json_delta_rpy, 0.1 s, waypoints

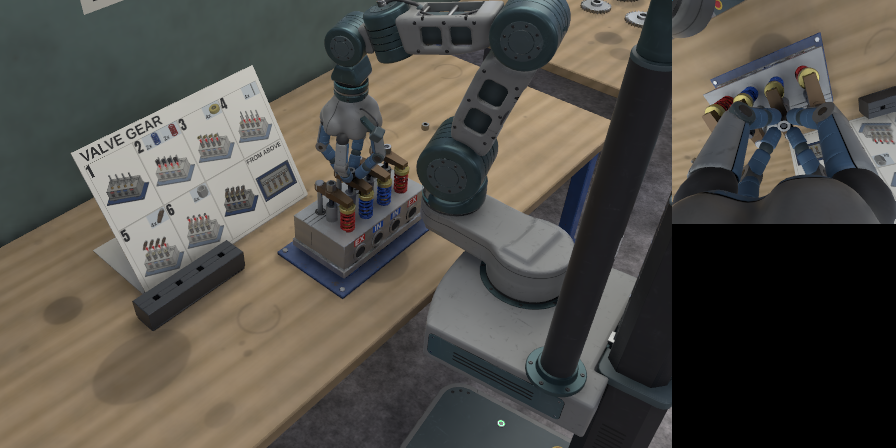R 421 7 192, 0 0 -100, 96 28 0, 18, tips 0 -18 157, 18 0 157, 0 19 157, -19 0 157. Base. Camera -172 883 996, 43 -61 -67, -82 -58 -1

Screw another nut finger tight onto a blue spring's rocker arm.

{"arm": {"position": {"x": 0.6, "y": 0.1, "z": 0.9}, "rotation": {"roll": 0.0, "pitch": 0.0, "yaw": -15.6}, "grip": 0.10, "thumb": {"thumb_x": 0.0, "thumb_y": -1.4, "thumb_z": 0.0}, "index": {"index_x": -4.8, "index_y": 0.0, "index_z": 0.0}, "middle": {"middle_x": 0.0, "middle_y": -4.3, "middle_z": 0.0}, "ring": {"ring_x": 3.9, "ring_y": 0.0, "ring_z": 0.0}}}
